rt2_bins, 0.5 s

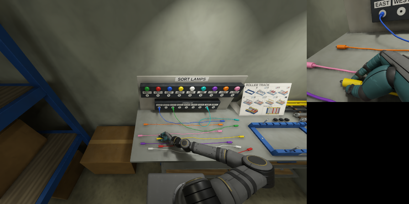R 424 114 12, -3 81 -59, 100 3 0, 3, tips 14 28 105, 13 50 106, 6 38 53. Base. Head 0 42. Camera 23 158 742, 75 0 -66, 0 -100 0

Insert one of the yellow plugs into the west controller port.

0 150 125 182 128 128 91 255 128 121 131 127 136 132 128 128 128 128 128 128 128 128
